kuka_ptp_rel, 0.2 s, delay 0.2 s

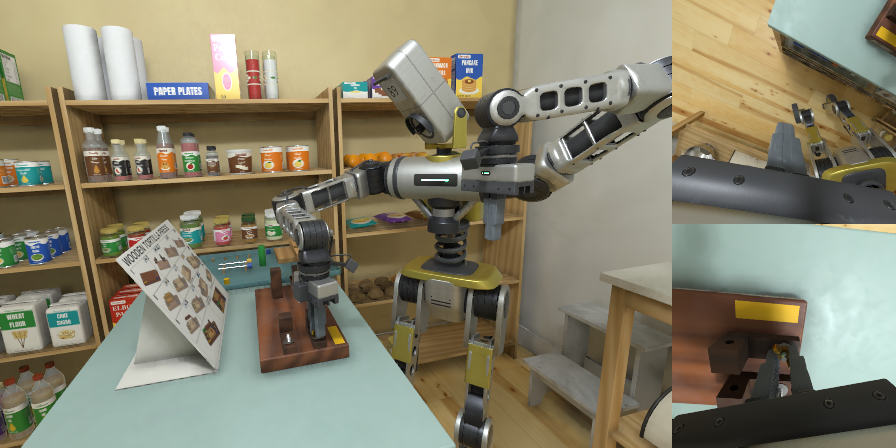R joints 76 29 -84 84 -102 88 -102, 493 -121 67, 0 0 -100, 39 92 0, 14. L joints 141 45 -125 112 -57 83 26, 380 200 287, 0 0 -100, -48 -88 0, 0. Torso joints 462. Base. Camera 1028 321 439, -80 -57 -20, -57 82 -4

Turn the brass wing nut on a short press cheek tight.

R: PTP_REL {A1 -0.20, A2 -0.29, A3 0.33, A4 -0.32, A5 -0.26, A6 0.27, A7 5.95}
R: GRIP(0.4)
L: PTP_REL {A1 -0.02, A2 0.03, A3 -0.02, A4 -0.03, A5 -0.02, A6 0.00, A7 -0.05}
